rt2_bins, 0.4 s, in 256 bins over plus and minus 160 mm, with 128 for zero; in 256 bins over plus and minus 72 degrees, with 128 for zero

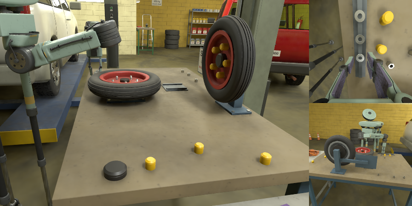R 380 368 46, 0 0 -100, 95 32 0, 36. Base. Camera 885 -872 357, -12 93 -35, 99 14 3

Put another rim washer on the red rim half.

0 128 128 118 128 128 128 178 128 128 128
